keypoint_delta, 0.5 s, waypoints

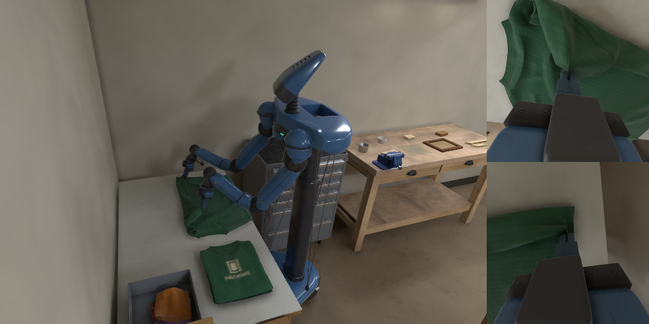R -386 1172 1942, -36 93 1, -29 -12 95, 2. L -202 1108 1490, -19 98 -4, -41 -4 91, 4. Base. Camera 1206, 1 48 88, 100 -3 0

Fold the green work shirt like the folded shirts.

R500500500501501496499500504 L522501503487497507489498498 B500500500
